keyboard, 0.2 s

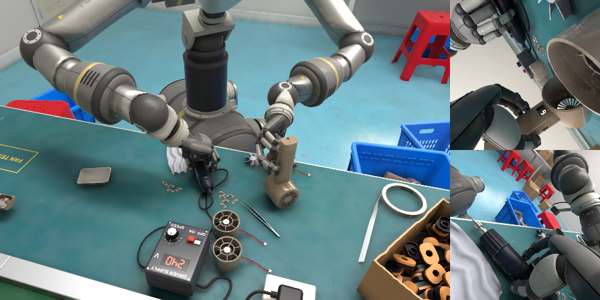R -54 546 575, 2 100 -6, 92 1 40, 11, tips 13 23 106, 19 62 106, 3 31 52, -13 58 102, -23 57 92. L 128 469 496, 40 19 -90, 91 2 41, 26, tips 13 -19 104, 21 -58 106, 5 -58 105, -8 -36 47, -18 -35 43. Camera 1316, 1 65 76, 100 -2 0

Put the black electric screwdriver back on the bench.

R> z23 thumb 2 -31 5 index 0 15 1 ring 0 13 3 little 1 9 -1 L> x15
